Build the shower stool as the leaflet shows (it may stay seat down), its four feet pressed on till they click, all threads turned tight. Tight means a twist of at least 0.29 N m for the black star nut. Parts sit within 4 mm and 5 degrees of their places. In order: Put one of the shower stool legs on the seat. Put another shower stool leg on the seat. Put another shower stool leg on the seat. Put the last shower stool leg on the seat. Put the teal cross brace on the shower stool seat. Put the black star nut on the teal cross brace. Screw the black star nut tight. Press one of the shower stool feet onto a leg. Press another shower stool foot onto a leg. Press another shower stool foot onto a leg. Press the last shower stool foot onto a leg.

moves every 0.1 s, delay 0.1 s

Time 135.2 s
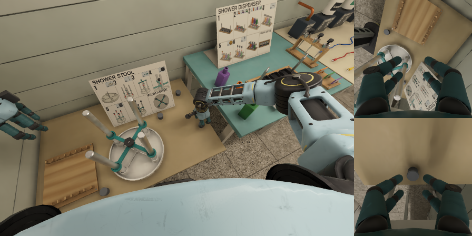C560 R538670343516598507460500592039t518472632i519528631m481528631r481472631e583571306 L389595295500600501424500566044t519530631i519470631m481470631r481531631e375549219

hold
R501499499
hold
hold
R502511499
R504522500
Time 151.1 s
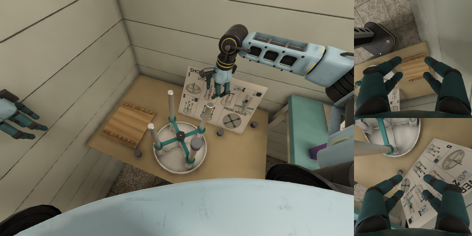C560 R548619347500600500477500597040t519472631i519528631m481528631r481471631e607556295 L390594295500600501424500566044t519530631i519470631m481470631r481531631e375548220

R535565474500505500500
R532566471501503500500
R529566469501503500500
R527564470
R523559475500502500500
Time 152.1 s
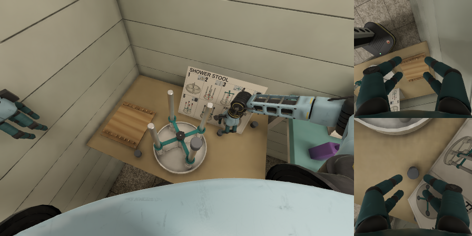C560 R569668330500600499485501599040t519472631i519528631m481528631r481471631e613569285 L390595295500600501424500566044t519530631i519470631m481470631r481531631e375549220

R500501499
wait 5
R500499500
hold
hold
R499511500e494503506
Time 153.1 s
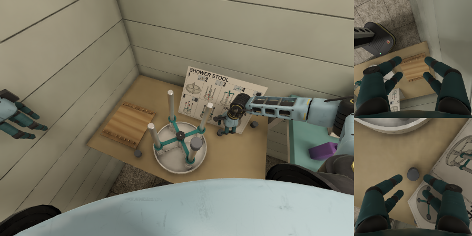C560 R569669330500600500485500599040t519472631i519528631m481528631r481471631e613569285 L390595295500600501424500566044t519530631i519470631m481470631r481531631e375549220

R499523500
R498532499
R499533499
R500530498
R500524499
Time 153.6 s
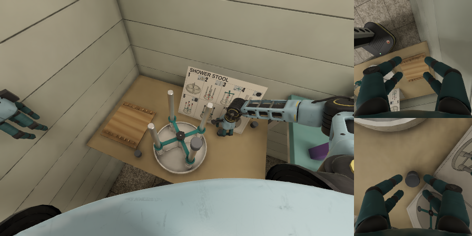C560 R568680330500600499485501599040t519472631i519528631m481528631r481471631e607575289 L390595295500600501424500566044t519530631i519470631m481470631r481531631e375549220

R500515499
R500507499
hold
hold
hold
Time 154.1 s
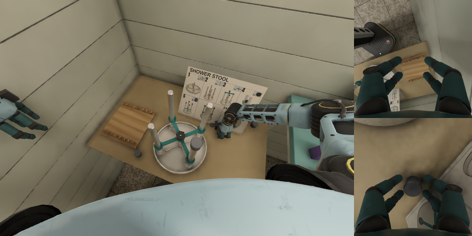C560 R568685330500600500485500599040t519472631i519528631m481528631r481471631e606577289 L390595295500600501424500566044t519530631i519470631m481470631r481531631e375549220

Rt500505500i500496500m500495500r500504500
hold
Rt500505500i500496500m500495500r500505500
Rt500505500i500496500m500495500r500504500
Rt500505500i500496500m500495500r500504500
Rt500505500i500496500m500495500r500504500
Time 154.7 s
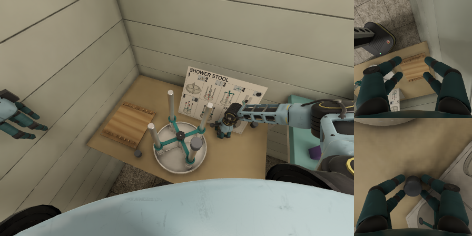C560 R568685330500600500485500599028t519479631i519523631m481522631r481477631e606577289 L390595295500600501424500566044t519530631i519470631m481470631r481531631e375549220

Rt500505500i500496500m500495500r500504500
Rt500505500i500496500m500495500r500504500
Rt500505500i500496500m500495500r500504500
Rt500505500i500496500m500495500r500504500
Rt500499500i500496500m500501500r500504500
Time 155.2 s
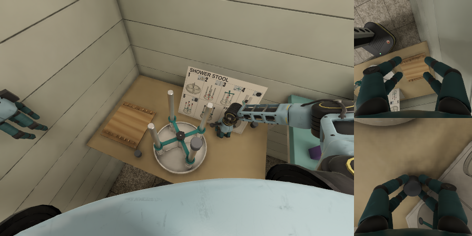C560 R568685330500600500485500599015t519486631i519518631m481516631r481482631e606577289 L390595295500600501424500566044t519530631i519470631m481470631r481531631e375549220

Ri500496500m500501500r500499500
Ri500496500r500499500
Rt500505498i500496498m500492497r500506498
Rt500513495i500485493m500481492r500519493
Rt500517493i500479489m500475488r500525489
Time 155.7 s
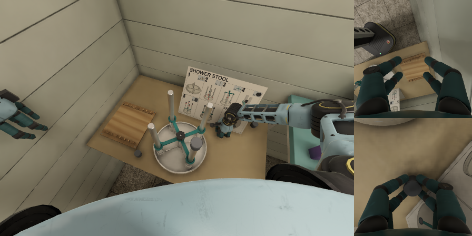C560 R568685330500600500485500599010t519487630i519513630m481515631r481483631e606577289 L390595295500600501424500566044t519530631i519470631m481470631r481531631e375549220

R500498500
R500488500t499511495i500482491
R500475500
R500456503500501500500
R498441507t499512494i500480489m500476487r500524487
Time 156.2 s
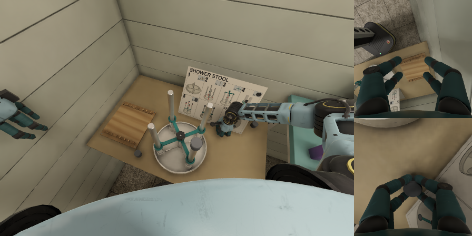C560 R568680330500600500485500599003t520491629i519510629m481512630r481486630e609573288 L390595295500600501424500566044t519530631i519470631m481470631r481531631e375549220

R495430514t499514493i500477487m500473485r500527485
R492425518500501500500t499516492i500474485m500471483r500529483
R488422517
R486421513499499500500
R484420506499497500500t498515492e504475501
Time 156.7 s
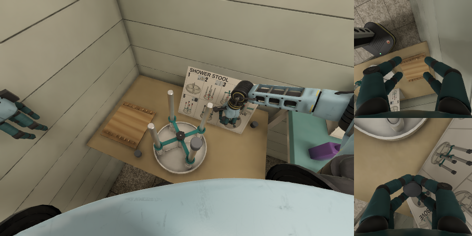C560 R565649336500600501486499599002t520492629i519510629m481511630r481487630e614562286 L390595295500600501424500566044t519530631i519470631m481470631r481531631e375549220

R483420500499495500500
R481420494499494500500
R479421490499493500500
R475423486499492500500
R471426482499492500500
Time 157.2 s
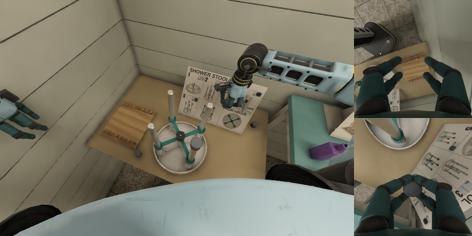C560 R557614336500600501478499598002t520492629i519510629m481511630r481487630e615552286 L390595295500600501424500566044t519530631i519470631m481470631r481531631e375549220

R464433476499491500500
R458442470499491500500e482480520
R456456467499491499500e477480523
R459471468499492499500
R472490477
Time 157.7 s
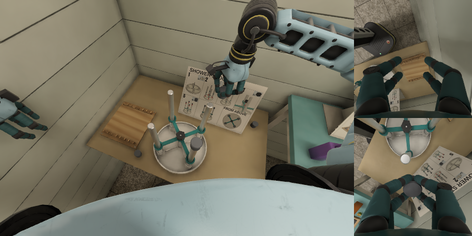C560 R540588325500600501466499594002t520492629i519510629m481511630r481487630e608544294 L390594295500600501424500566044t519530631i519470631m481470631r481531631e375549220

R485504487498497501500t498516491m500472483r500529483
R495509494
Rt498511495i500482490m500479489r500522489
Ri500483491m500480490r500520490
hold
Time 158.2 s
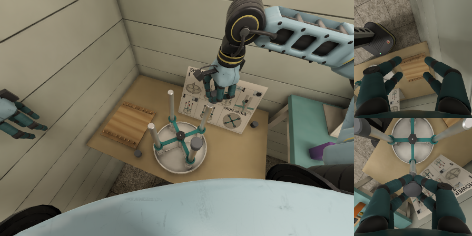C560 R534589320500600500462500593002t520492629i519510629m481511630r481487630e606545296 L390594295500600501424500566044t519530631i519470631m481470631r481531631e375549220

hold
R498506499501500499500
R497513498502500498500
R496516497502500498500
R497515497
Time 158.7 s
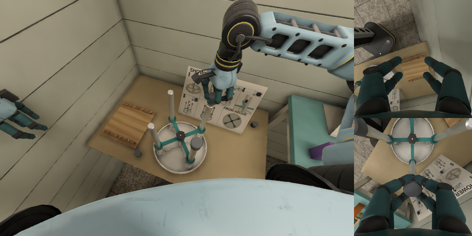C560 R533592320502600501462499593002t520492629i519510629m481511630r481487630e605546297 L390594295500600501424500566044t519530631i519470631m481470631r481531631e375549220

R499513498501500499500
R500513499
R501513499
R501514499
R501513499
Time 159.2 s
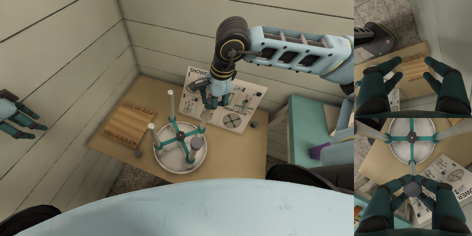C560 R533598320503600502462499593002t520492629i519510629m481511630r481487630e605548297 L390594295500600501424500566044t519530631i519470631m481470631r481531631e375549220

R501512499
R501510499
R501511499i500481490m500478489r500522489
Rt498514493i500478488m500475486r500525487
Rt498515492i500475486m500473484r500527485
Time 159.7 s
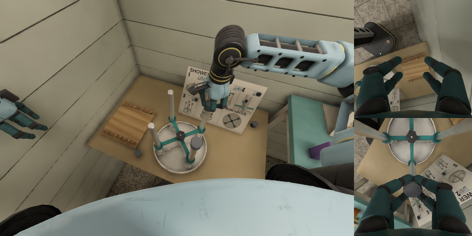C560 R533601320502600503462498593001t520492628i519510629m481511629r481488630e605549298 L390595295500600501424500566044t519530631i519470631m481470631r481531631e375549221

R501507499t498516492i500474485m500472483r500528484
R501504499
R501502499
R501500499
R501499499
hold
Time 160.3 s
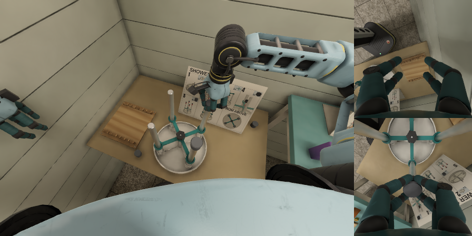C560 R533601320502600502462499593001t520492628i519509628m481511629r481488630e605549297 L390594295500600501424500566044t519530631i519470631m481470631r481531631e375549220

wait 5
R501500498
hold
hold
Rt499516492i500475485 L508507500500501500500t500499500i500501500m500501500r500499500
Rt499507496i500484492m500482491r500518491 L516516500t500495499i500507499m500507499r500492499
Rt499491501i500504500m500502499r500499499 L528530502500503500500t500499500i500501500m500501500r500499500
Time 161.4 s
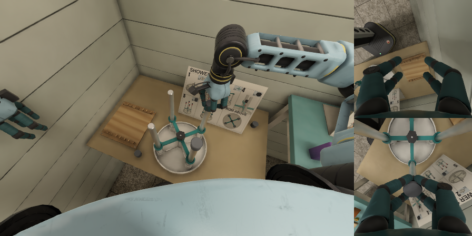C560 R533601320502600502462499593001t521492628i519510629m481511629r481488629e605549297 L391596295500600501425500566043t519530631i519470631m481470631r481530631e375549220

R501499498t499479502i500519502m500517501r500484501 L537540503500504500500t500494499i500509499m500509499r500490498
Rt499478502i500521502m500520501r500481501 L545548504500504500500t500501500i500499500m500499500r500501500
Rt498482502i500521502m500521501r500481501 L550552504500504500500r500502500
Rt499494501i500510501m500510501r500491501 L552555503500504500500m500496501
R501498500i500502500m500502500r500498500 L554556502501504499500
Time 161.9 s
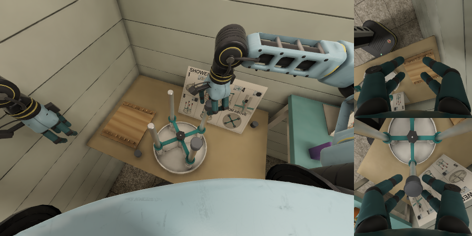C560 R533600319503600502462499593046t519468631i519530631m481530631r481470631e605549297 L408615297500600500429500570037t519527631i519474631m481474630r481526631e375555230

R501491500t500502500 L554556501501504499500
R502482499m500498500 L554556500501504500500
R506469499500501500500i500499500r500501500 L552556499501504500500e515533538
R514460500500503500500 L551557499501504500500
R529462502499508501500 L550557499501505500500
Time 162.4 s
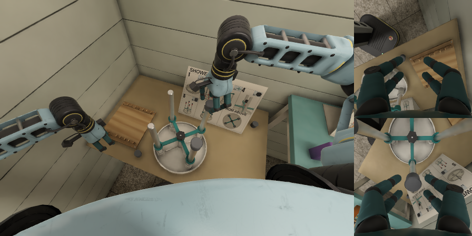C560 R534593319503600502463499593045t519470631i519531631m481530631r481469631e606546296 L431640298500600500433500574039t519528631i519473631m481472631r481528631e380569246

R544472504499513501500 L547556498500505500500
R549487505499518501500 L539552498501504500500
R545498506499520500500 L528546499501503500500
R533505505499518501500 L515537499
R521506504499513501500 L506527499
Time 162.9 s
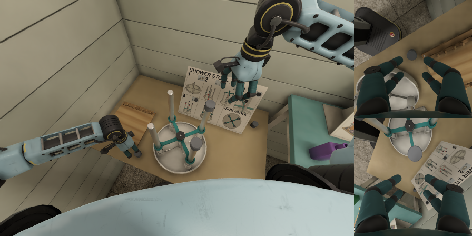C560 R549585321501600501481499598044t519470631i519530631m481530631r481470631e615545286 L447661297499600499437500578039t519528631i519473631m481472631r481528631e388581255

R511505502 L500515499
R504502501500503500500 L499506500
hold
hold
hold
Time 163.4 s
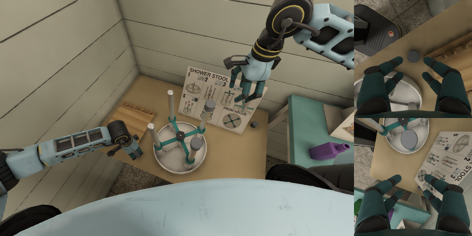C560 R555586323500600500493500600044t519470631i519530631m481530631r481470631e618547282 L448669298500600500438500578039t519528631i519473631m481472631r481528631e391585256

hold
hold
R499499498 L499500499
L498500499
hold
R499500499
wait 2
L500511499
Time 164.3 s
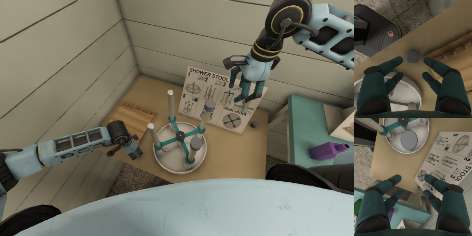C560 R555586323500600500493500600044t519470631i519530631m481530631r481470631e618547282 L448669298500600500438500578039t519528631i519473631m481472631r481528631e391585256

R500499499 L500523499
L500532499500500499500
L499533499
L499530499
L499524499e509508504
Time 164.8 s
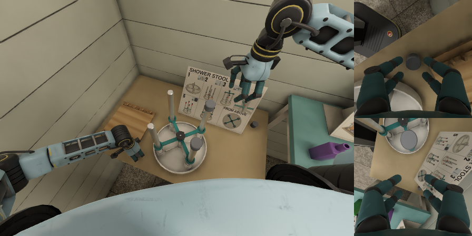C560 R555586323500600500493500600044t519470631i519530631m481530631r481470631e618547282 L448681298500600499438501578039t519528631i519473631m481472631r481528631e395589256

L500515499
hold
L500502499
hold
hold
Lt500496500i500504500m500505500r500495500
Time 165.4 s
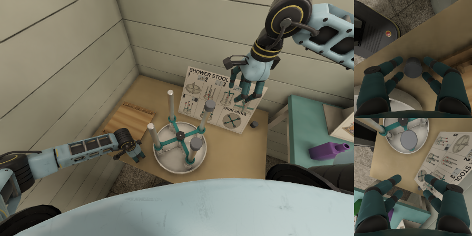C560 R555586323500600500493500600044t519470631i519530631m481530631r481470631e618547282 L448685298500600500438500578039t519528631i519473631m481472631r481528631e396591257

hold
Lt500496500m500505500
Lt500496500i500504500m500505500r500496500
Lt500496500i500504500m500505500r500496500
Lt500496500m500505500r500496500
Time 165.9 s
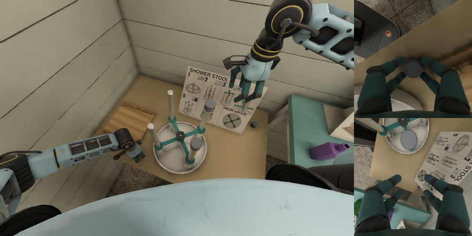C560 R555586323500600500493500600044t519470631i519530631m481530631r481470631e618547282 L448685298500600500438500578028t519522631i519478631m481479631r481522631e396591257

Lt500496500i500504500m500505500r500496500
Lt500496500i500504500m500505500r500496500
Lt500496500m500505500r500496500
Lt500496500i500504500m500505500r500496500
Lt500501501i500504501m500501500r500496501
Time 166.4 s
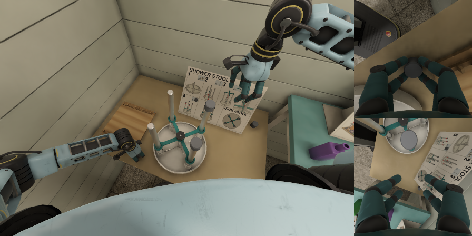C560 R555586323500600500493500600044t519470631i519530631m481530631r481470631e618547282 L448685298500600500438500578017t519516631i519483630m481485631r481516631e396591257

Lt500502500r500496500
Li500504500r500501500
Lt500491497i500511496m500514495r500488495
Lt500483493i500522488m500525487r500476488
Lt500477490i500530482m500532481r500467481
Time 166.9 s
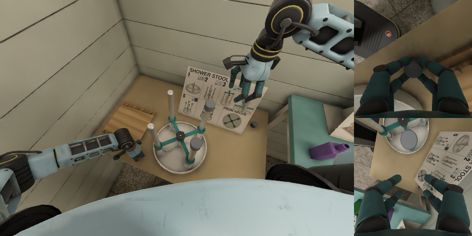C560 R555586323500600500493500600044t519470631i519530631m481530631r481470631e618547282 L448685298500600500438500578009t519514630i519488630m481489630r481513630e396591257

L500497499r500470482
L500488499t499483492
L500474500t499483492
L500455502t498486493i500525486m500525486r500474485
L501439504t498484492i500526484m500526484r500473484
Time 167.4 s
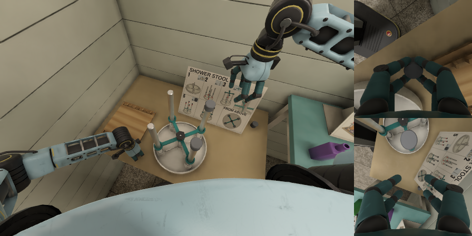C560 R555586323500600500493500600044t519470631i519530631m481530631r481470631e618547282 L448677298500600500438500578005t520510629i519489630m481491629r481511630e393588256

L501427508i500528483m500527483r500471483
L502421511m500528483
L503419513e490471510
L503418513499501500500
L506418512
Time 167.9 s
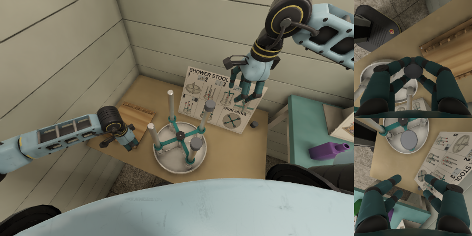C560 R555586323500600500493500600044t519470631i519530631m481530631r481470631e618547282 L449644303501600501438500578005t520510629i519489629m481492629r481511630e387576258

L508418511499502500500
L513418509499503501500
L518419506499504501500
L527422502499506500500e517475533
L535426496499508500500e522463537
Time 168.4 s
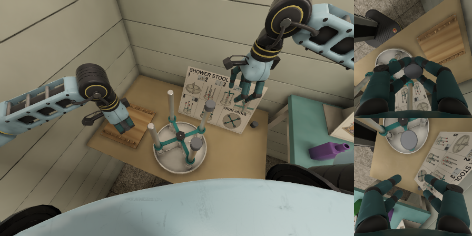C560 R555586323500600500493500600044t519470631i519530631m481530631r481470631e618547282 L455608307500600501441500581005t520510629i519489629m481492629r481511630e390565268

L546435489499511500500e528449539
Re499498500 L554446483500513500500e534446538
L557462480500514500500e538460534
L552477480499514500500e538472528
L536494485499510499500e527481517
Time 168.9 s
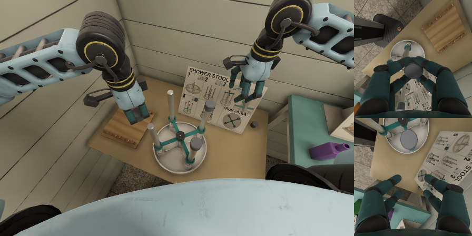C560 R555586323500600500493500600044t519470631i519530631m481530631r481470631e618546282 L477587301499600501457499590005t520510629i519489629m481492629r481511630e404547283

L519507491499506499500e512489507
L506509496e504498502
Le500500500
hold
L500500499
